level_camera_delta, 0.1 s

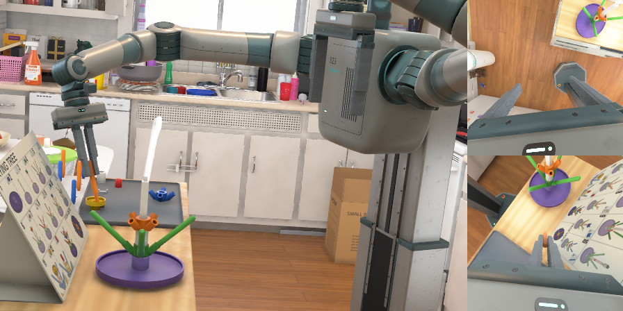R -317 460 1740, 29 92 -25, -84 12 -53, 11. L 203 176 1313, 0 100 0, -42 0 91, 128. Camera 1519, 2 22 98, 100 -9 0

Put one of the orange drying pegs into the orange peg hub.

R533489435483495484489 L500500499500500500500
